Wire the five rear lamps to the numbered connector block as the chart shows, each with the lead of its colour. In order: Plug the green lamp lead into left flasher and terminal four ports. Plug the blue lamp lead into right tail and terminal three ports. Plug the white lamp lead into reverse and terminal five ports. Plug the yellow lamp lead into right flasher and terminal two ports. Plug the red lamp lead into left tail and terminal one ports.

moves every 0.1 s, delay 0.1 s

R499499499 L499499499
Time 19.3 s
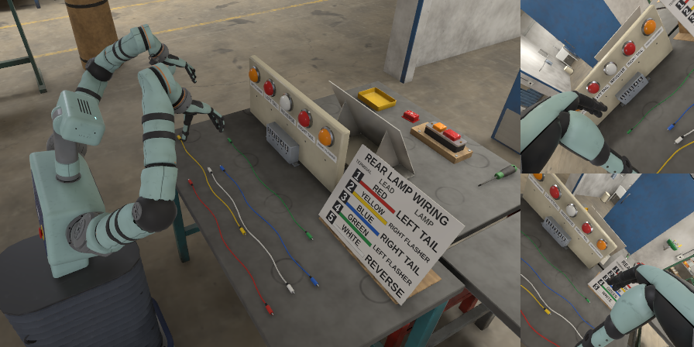C540 R461654480500600500587500550080t513490603i518589604m503590605e441660413 L430672581500600500413500450081t513510603i518411604m503410605e354667599

Lm500501500
R498498500 Li498500500m500516499
R498498500 L498498500i496500500m500537488
Li496500500m501547468
Li497500500m502536463
Lm501517472
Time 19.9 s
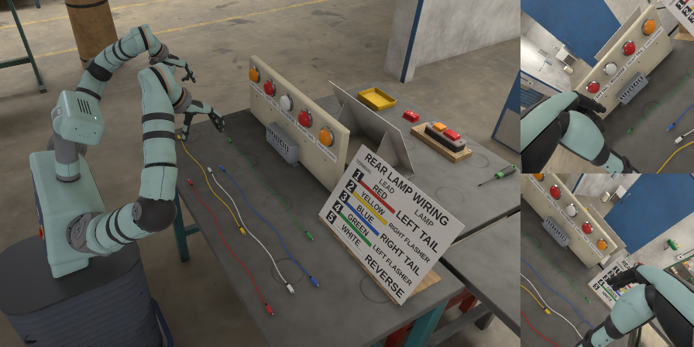C540 R461654480500600500587500550080t513490603i518589604m503590605e441660413 L430672581500600500413500450065t513510603i514411604m504454585e354667599

hold
Lm500502494
Lm500500496
Rm500499500
Ri498500500m500484499
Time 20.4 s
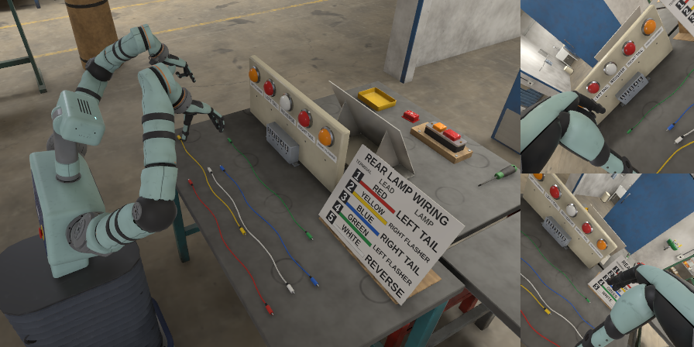C540 R461654480500600500587500550080t513490603i518589604m503590605e441660413 L430672581500600500413500450061t513511603i513411604m505464563e354667599

Ri496500500m500463488
Ri496500500m501453468
Ri497500500m502464463
Rm501483472
hold
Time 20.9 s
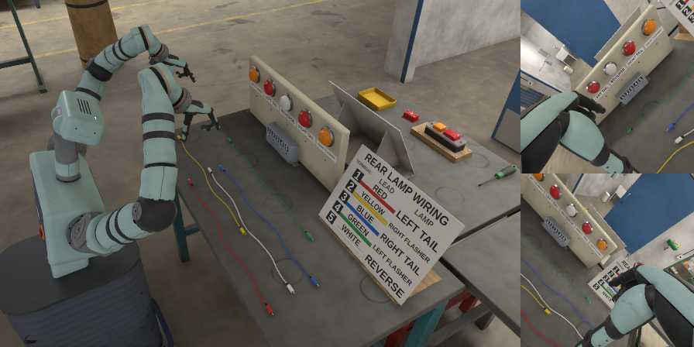C540 R461654480500600500587500550061t513490603i514589604m505539573e441660413 L430672581500600500413500450061t513511603i513411604m505463562e354667599

Rm500498494
Rm500500496
R503508499498500499500t500506501i500495501 L498506503502500501500t500494501i500505501
R509524499496500497500t500509500i499490498 L496518509505500502500t500491500i499510498
R516539499493500495500t500512495i500488494 L494531515508500504500t500488495i500512494
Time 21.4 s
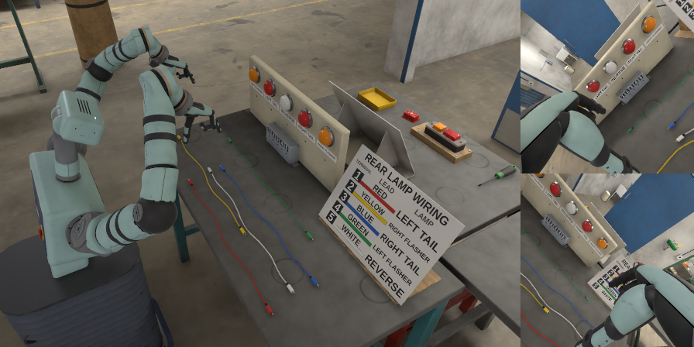C540 R462658480501600498587500550056t513493604i513586605m505537563e441660413 L430674582499600502413500450056t513508604i513414605m505463562e354668600

R522551498490500494500t500513488i500487486 L492540520510500505500t500487489i500513487
R524557498489501493500t500511488i500489489 L491545523511500506500t500489488i500511489
R524559498489501493500t500511491i500490493 L491546523511500506500t500489491i500510493
R524559497489500493500t501511495i501490498 L491546523512500506500t501489495i501510498
R524558497489500493500t501509498i501495499 L491546522512500506500t501491498i501505499
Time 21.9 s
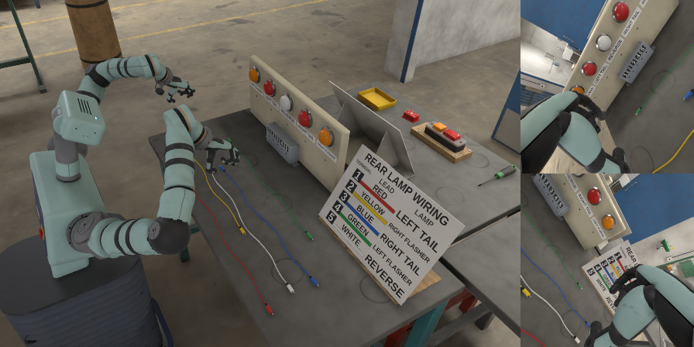C540 R476688479513597479587499549027t513511592i513566592m505537562e448673408 L426698595489597522413501450028t513489592i513434592m505463562e348678607

R524558497490500493500t501505499i501495500 L491546522511500506500t501495499i501505500
R524559498490500493500i500496500 L491546523511500506500i500504500
R525560498489500493500 L491546523512499506500
R525560498489500493500t500501500i500498500 L491546523512499506500t500499500i500502500
R521551498491500494500 L492540519510500505500t500498500
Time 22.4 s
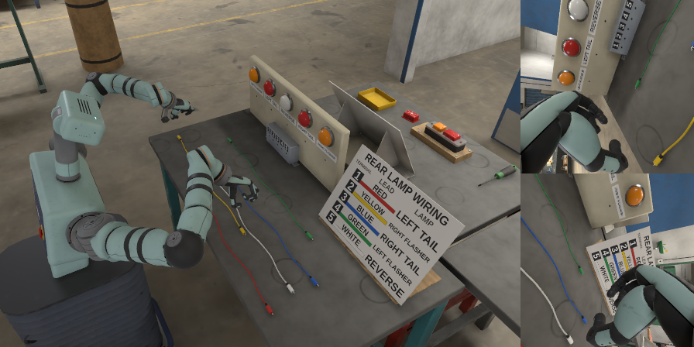C540 R491721477525588459587498549017t514518590i514558591m505537562e454685408 L421725608478588543413503450017t514482590i514442592m505463562e344689612

R516538498493500495500t500503499i501495498m501500499 L493530514508500504500t500497499i501505498m500500499
R509522498496500496500t500502500i500499500m501500500 L495517508505500502500t500499500i500501500m501500500
R502508499t500503499i500497499 L497505503t500497499i500503499
Rt500500501i500502501 Lt500500501i500498501m500500501
hold
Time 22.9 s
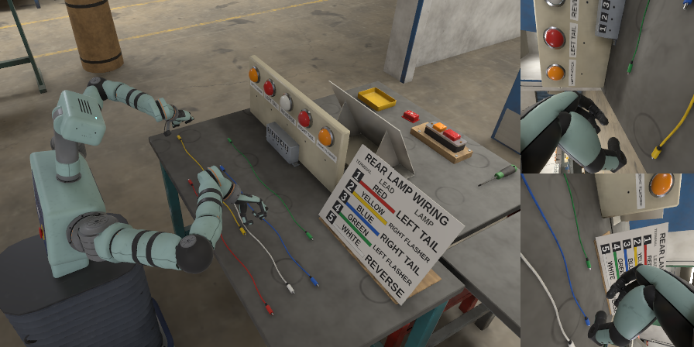C540 R497736476531582451587497549012t514521590i515556591m506537562e459694411 L419736614474582551413503451012t514479590i514444591m506464562e343695614

L500499499
hold
R500498499
R499497499 L499497499
hold
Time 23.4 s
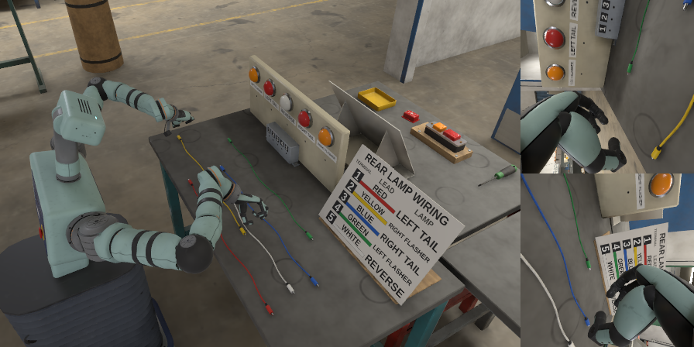C540 R497736476531582452587497549013t514521591i515557591m506537562e459694411 L419736614474582551413503451014t514479591i515442592m505464563e343695614

hold
hold
R499498500 B501500500
B508499500
B520498499
B532496498
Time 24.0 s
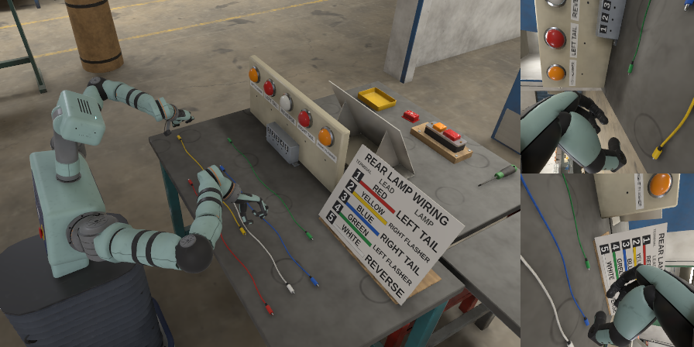C540 R497735476531582452587496549013t514521591i515557591m506537562e460693412 L419735615474582551413504451014t514479591i515442592m505464563e344695615

B542495497
B549494497
B553493497
B553494497
B549494497
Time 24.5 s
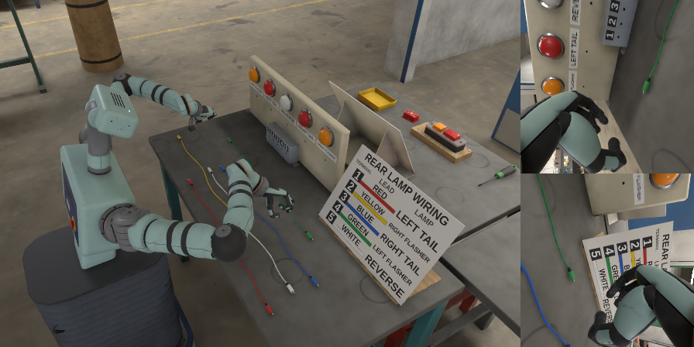C540 R520736485530582451587497549013t514521591i515557591m506537562e481694420 L444736623474582551413503452014t514479591i515442592m505464563e368695624

B542495498
B532496499
B519498499
hold
hold
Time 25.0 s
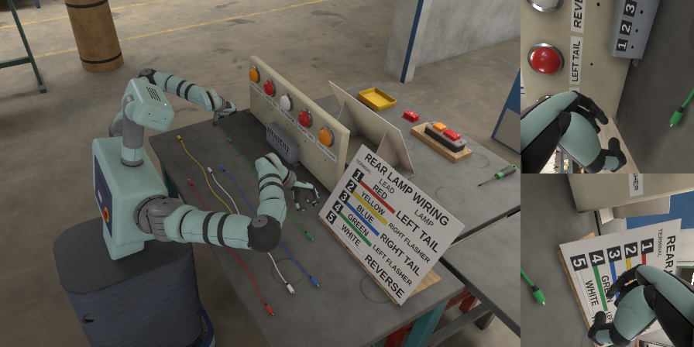C540 R540737491530582451588497548013t514521591i515557591m506537562e499693426 L464737631475582552412503452014t514479591i515442592m505464563e387695632

hold
hold
hold
hold
hold
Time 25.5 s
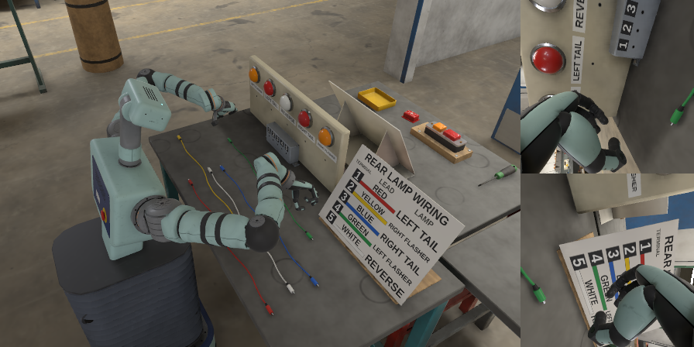C540 R538736491530582451588497548013t514521591i515557591m506537562e499693426 L463736630475582552412503452014t514479591i515442592m505464563e387695632

hold
hold
R499498499
R500503500 L500503500
R500515500 L500515500
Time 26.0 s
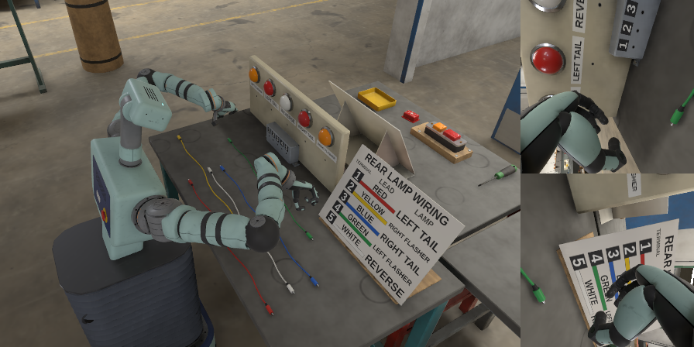C540 R538736491530582451588496548013t514521591i515557591m506537562e499693426 L463736630475582552412503452014t514479591i515442592m505464563e387695632

R501528500 L500528500
R502540500 L501539500
R502544500 L501544499
R501537500500500500500 L500537500
R500525500 L500524500
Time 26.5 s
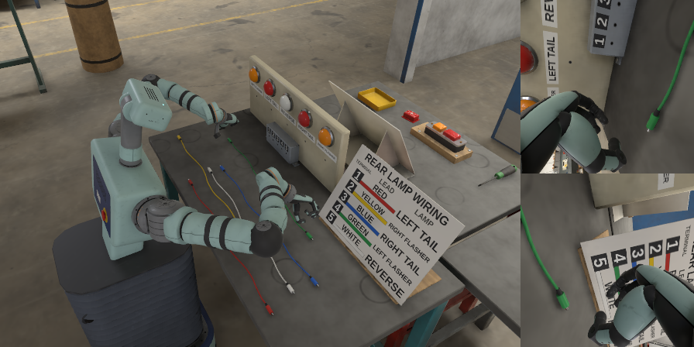C540 R539751491530582451588497548014t514521591i515557591m506537562e502701428 L463751631475582552412503452014t514479591i515442592m505464563e390703633

R499511500 L499510499
hold
L499499499
hold
R499501499 L500500500
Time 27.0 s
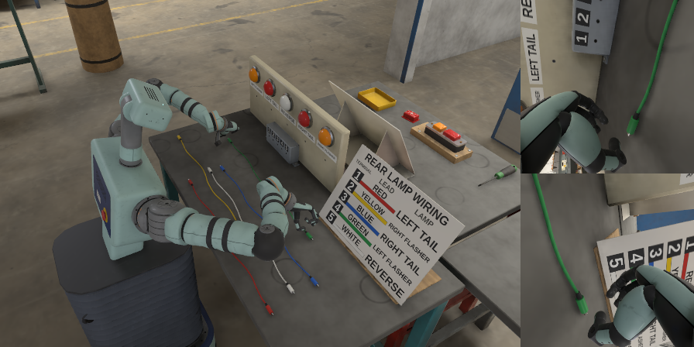C540 R540760491530582451588497548014t514521591i515557591m506537562e502705429 L464760631475582552412503452014t514479591i515442592m505464563e390706633

R501506498500501500500 L501505500
R502511498 L502511500500499500500
R503516497500502500500 L502517501500498500500
R503519497t500504500i500496500 L502519501500498500500t500496500i500504500
R502515498t500505500i500495500 L501515500t500495500i500505500
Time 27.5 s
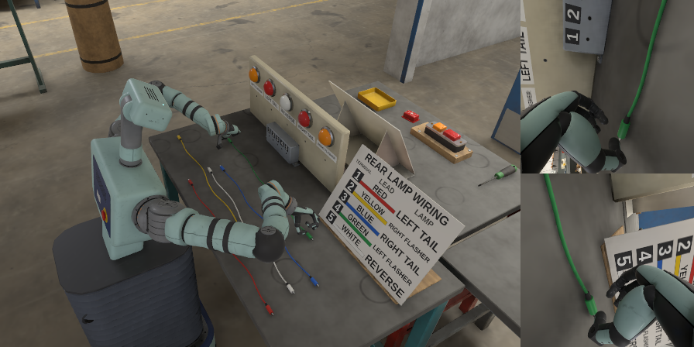C540 R541765490528582450589497546014t514521591i515557591m506537562e503708429 L465765631474582551413503451014t514479591i515442592m505464563e392709633

R500510499i500495500 L500510499i500505500
R498504499i501495500 L499504499i501505500
Ri500495500 Li501505500
Rt501501500 Lt502499500i501505500
R500502500t501502500i500496500 Lt502498500i501505500
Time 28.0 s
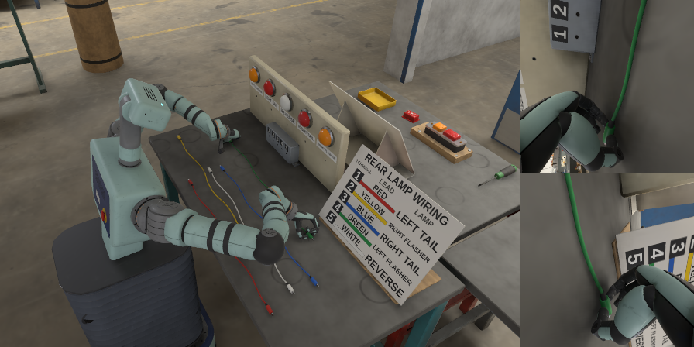C540 R542770490529582450589496546005t513526590i515551591m506537562e503710430 L465770631474582551413504450006t513474591i515448592m505464563e394712632

Rt501503500i500496500 Lt501497500i500505500
Ri500496501 Lt501497500
Rt501500500i500499500 Lt501501500i500501500
Rt502504498i501496498m500500498 Lt502498498i501503498m500500499
Rt502507496i501493496m500500497 Lt502494497i501506497m500500497
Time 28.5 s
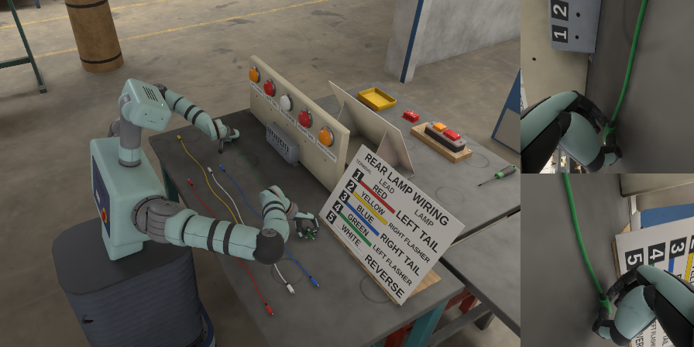C540 R542770490529582450589496545003t513527590i515549591m506537562e503710430 L466770631474582551413504450003t513473590i515451591m505464563e394712632

Ri501492496 Lt502492497i501508497
Rt502508497m500500497 Lm500500497
R498498500 L499498498m500500497
R496484505m500500497 L501484495i502509497
R494467511e502483508 L506467490t502492497i502509496m500500497
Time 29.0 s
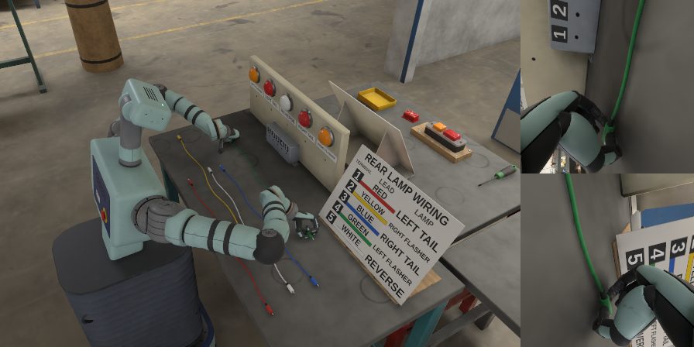C540 R542770490528582450589497546002t514528590i515549591m506537558e503710430 L465770631474582551413503450002t514472590i515451591m505463559e394712632

R490452522t501505498i501494498m500500497 L512452480t501494498i501506497e518477493
R487450528500498500500t500504498i501495498 L516450474500503500500t501497499i500503498m500500497
R489464523499488500500m500500498 L513464479500512500500t501496499i500504498
R492481515499478501500m500500498 L508481486500522501500m500500498
R494488511499473501500t500503499i501496498m500501498 L505488489500527501500t500496498m500499498
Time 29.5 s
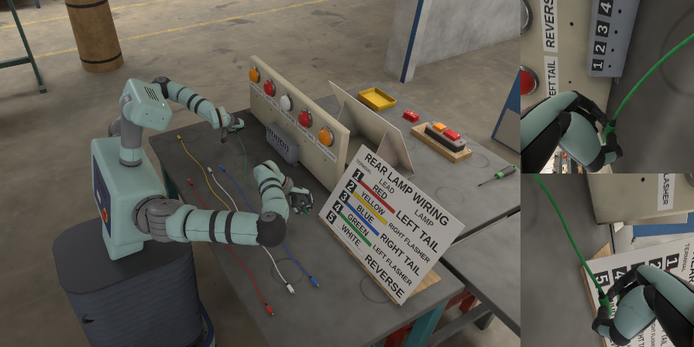C540 R537750501532582452585497553002t514528590i515548591m506537555e504700436 L472750621478582553410503458002t515472590i516452591m505463555e399703630

R494489511499472500500t500504499 L505489489500528500500t500495498i500505498
R493488513499472500500t500505498i501495497 L507488487500528500500t500494497i501506497
R492486516499472500500t501506497i501494497 L508487485500528500500t500493497i501507496
R491485519499472501500t501507497i501493496 L510485484500528500500t501492496i502508495
R491484521499471501500t501508496i501492496 L512484483500528500500t501491496i502509495
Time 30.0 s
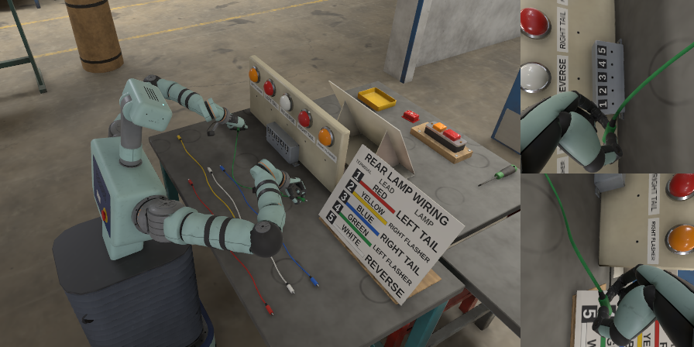C540 R534743509552581472548500588002t514528590i516548591m506538553e501700427 L477743615506582558400502508002t514472590i515452592m505462553e390702633

R492484522500471500500 L513484482500528500500
R492484521500472500500t501509496i502491496 L513483483500528500500i501509495
R492483521499472501500 L512483483500528500500
R492482522499472501500 L512483483500529500500
R492483522499472501500 L513484483500529500500
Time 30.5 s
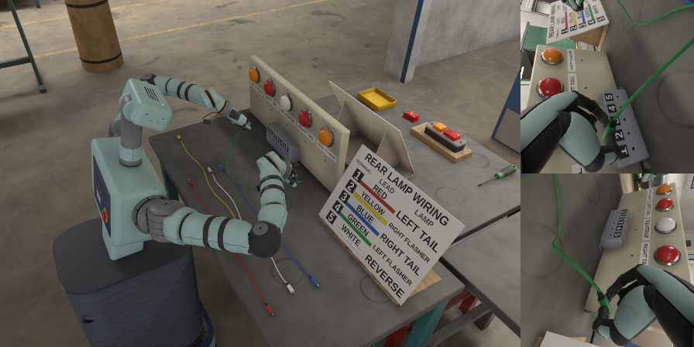C540 R530735522558581500496503600002t514528590i517547591m506538553e500698426 L485735605534581547418500557002t514472590i517453592m505462553e388701633

R493484520500473500500 L513484484499527500500
R494487516500478500500 L510487487499521500500
R496490511500485500500 L507490490500515500500
R497495505500492500500 L503494495500508500500
hold
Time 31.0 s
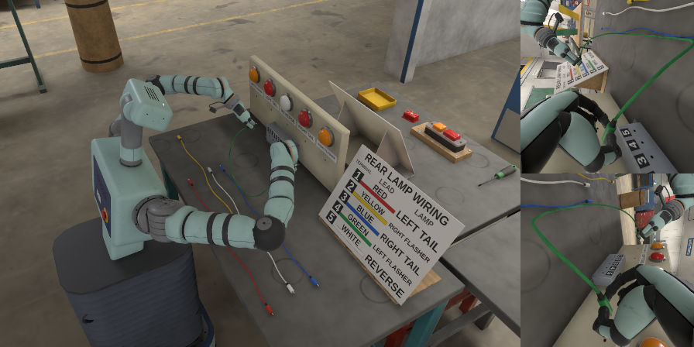C540 R527728533553582522456504590001t514528590i517547592m506538553e503699432 L492728597549582529448500586002t514472590i516453592m505462553e394702632

Rt502507497i500493496 L498499499t502492497i501508496
Rt501504498i499495497 Lt502495498i500505497
Rt501503499i499496498 Lt502496499i500505498
hold
Rt501504499 L499499500
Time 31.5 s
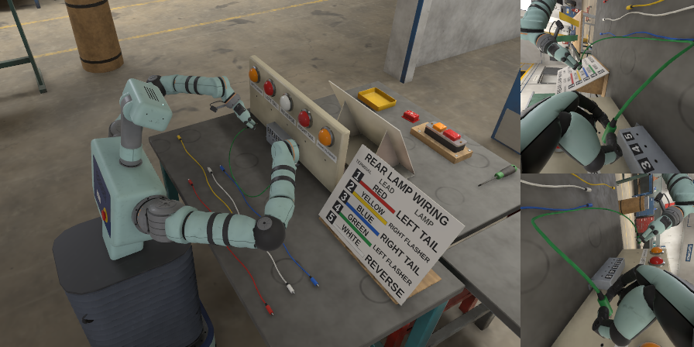C540 R527727533552582525452504588002t514528590i515547592m506538553e503700432 L492727596551582527452500588002t514472590i516452592m505462553e394702632

R499499499 L498499500
hold
hold
hold
B500503500
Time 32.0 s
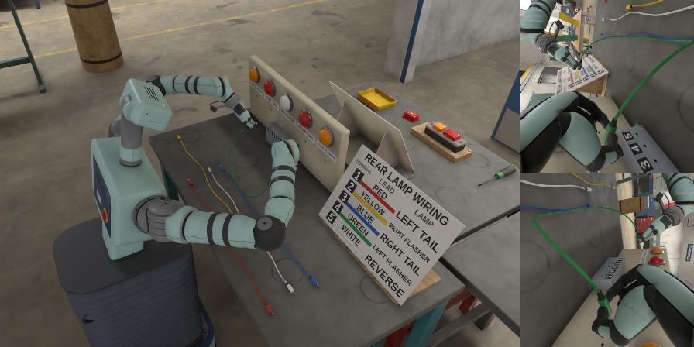C540 R527728533552582525452504588002t514527590i515548592m506538553e503700432 L492727596551582527452500588002t515472591i516453592m505462553e394702632

B501513500
B502525500
B503536499
R496498506 B504546499
B504554500
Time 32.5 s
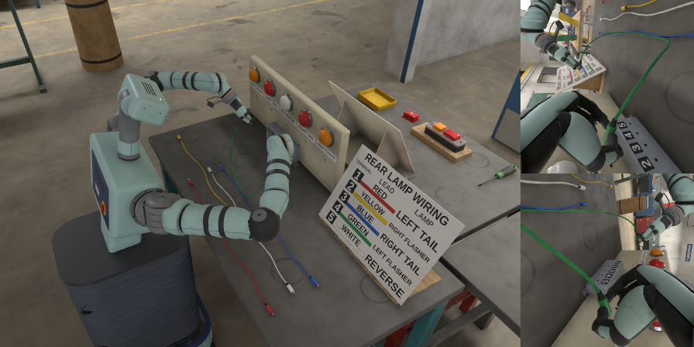C540 R522728544552582525452504588002t514527590i515548592m506538553e499700442 L488727607551582527452500588002t515472591i516453592m505462553e389702641

B504560500
B505563499
B505563499
Lt500495498i501505497m500500501 B504560499
B504555499
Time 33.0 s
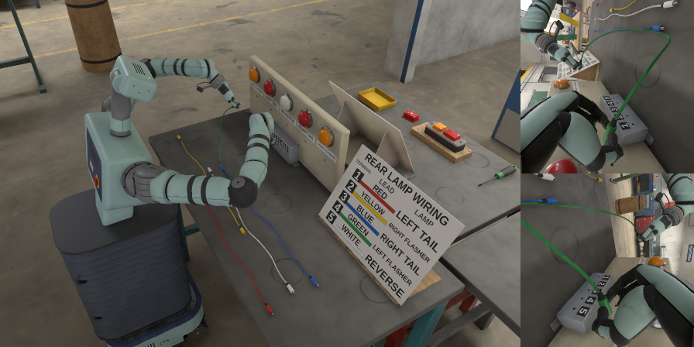C540 R508728575552582525452504588002t514527590i515548592m506538553e485700471 L474728638551582527453500588002t515472591i516453592m505462553e377702671

B504548500
B503539500
B502528500
B501515500
hold
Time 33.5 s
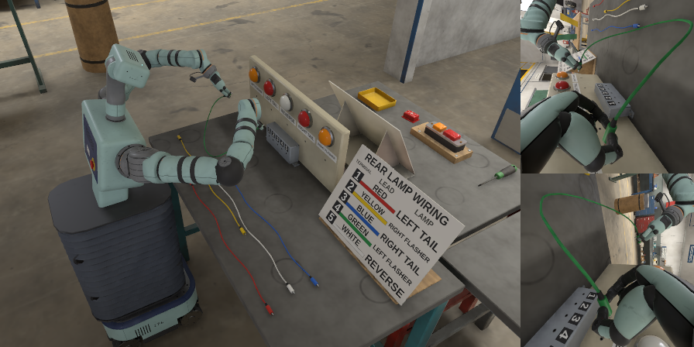C540 R499728594552582524452504588002t514527590i515548592m506538553e475700492 L465728658551582526453501588002t515472591i516453592m505462554e367702692

hold
hold
hold
hold
hold
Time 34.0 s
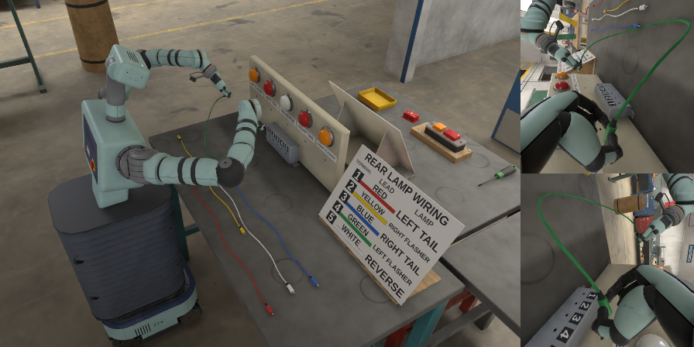C540 R499728594552582525452504588002t514527590i515548592m506538553e475700494 L465727657551582527453500588002t515472591i516453592m505462554e366702694

hold
hold
hold
hold
hold
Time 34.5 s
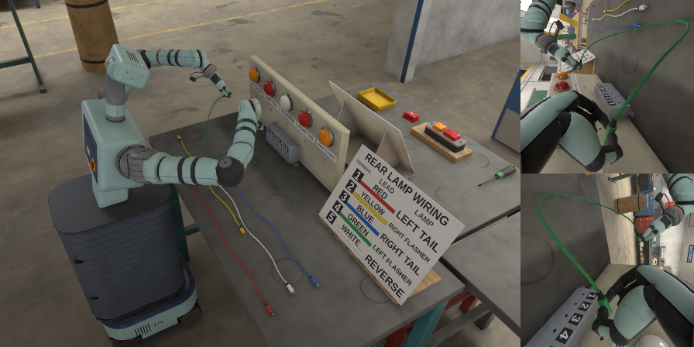C540 R499728594552582525452504588002t514527590i515548592m506538553e475700494 L465728657551582527453500588002t515472591i516453592m505462554e366702694

R501509500 L505503503
R505521500 L513508507
R508531500 L519512511t499495498
R510538500 L523513513
R511540501 L525513513t500494497i501506496m500500499
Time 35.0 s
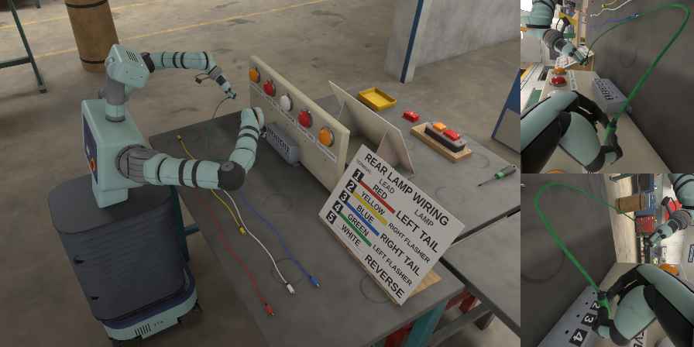C540 R502739595552582524452504588002t514527590i515548592m506538553e475704494 L471732661550582526453500588002t514472591i516453592m505462554e371705693

R513538502 L525513514t501493497i501507496
R517535505t500505498i501495497m500500501 L525512515t501492497i501508495
R520532508t500506498i501494496 L524510514t501491496
R518523509 L520508511i501509494
R514513508t500508497i501493495m500500499 L515504508
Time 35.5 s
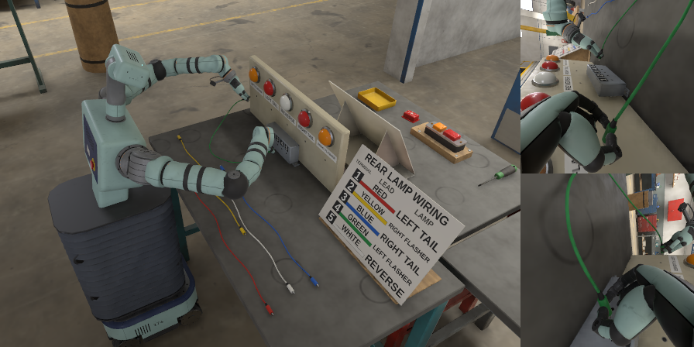C540 R512759598552582524452504588002t514528590i515547591m506538553e477717498 L486740669550582526453501588002t513472591i516453592m505462553e382712689

R507505504i502492495 L507500503
R501500501 L500498500
Rt500504498i501495497 Lt501493497i501507496
Lt501496498i501505497
Rm500500501
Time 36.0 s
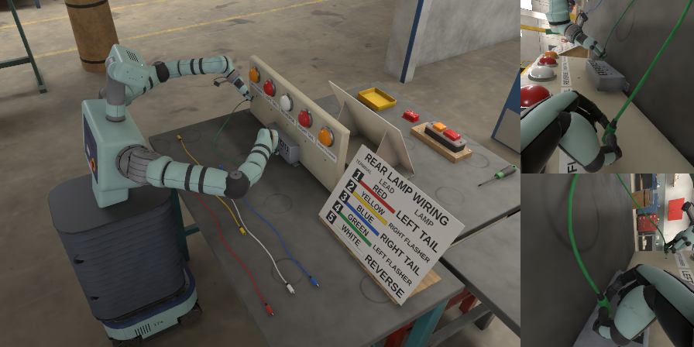C540 R515762599552582525452504588002t513528590i516548591m506538552e478720502 L489741671551582527453500588002t513472591i515453592m505462553e385713687

Rt501504499
R499498500
R499497500
hold
hold
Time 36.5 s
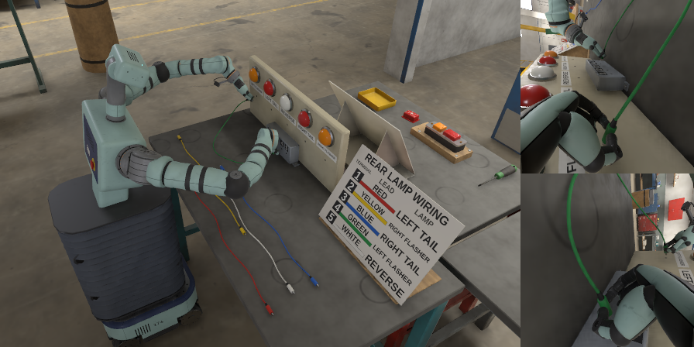C540 R515762600552582525452504588003t514527591i515547591m506538553e478720502 L489741671551582527453500588003t514473591i515453592m505462553e385713687

hold
R502498502 L503499502
R505499504 L506499504
R506499504 L506498504
R504498503 L504497502
R502496501 L502496501
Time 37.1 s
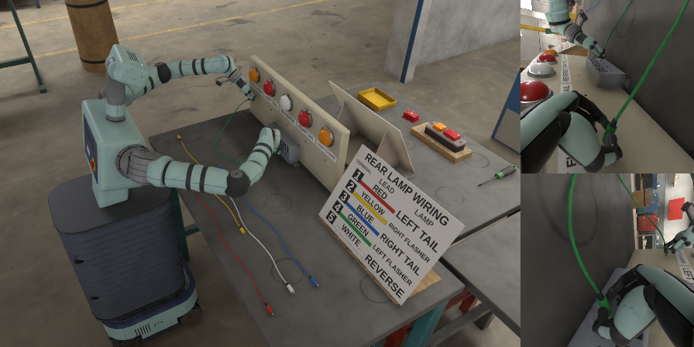C540 R517762601552582524452504588003t514527591i515547591m506538553e478720504 L491741673551582527453500588003t514473591i515453592m505462553e388714685

R501495500 L500495501
R500496500t500505498 Lt499494498
Rt500506497 Lt499493497i501506496
Rt500507497i501494497 Lt500492497i502507496
Rt500508496i501493496m500500499 Lt500491496i502508495
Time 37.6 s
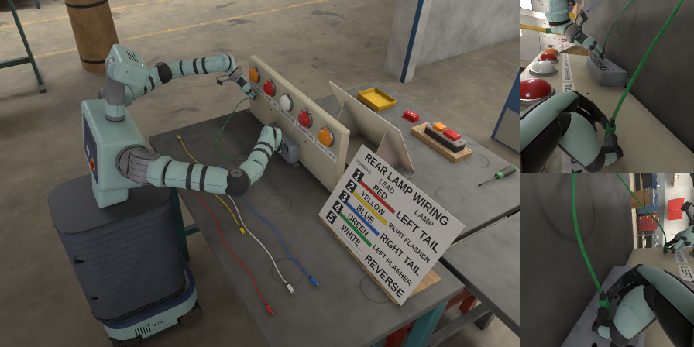C540 R518761601552582525452504588003t514527591i515547591m506538553e478720505 L492740673551582527453500588003t514473591i515453591m505462553e389714685

Rt500510496i502491495 L500498500t501489495i502510494
R500498500500499500500t501515492i503487491m499500500 L500498500501501500500t501484492i502514491
R501499500500498500500t502518490i504485489 L501499500501502500500t501482490i502516489
R502499501500496500500i503484489 L502499502500504500500t502482490
R504499502500494500500 L503499503500506500500
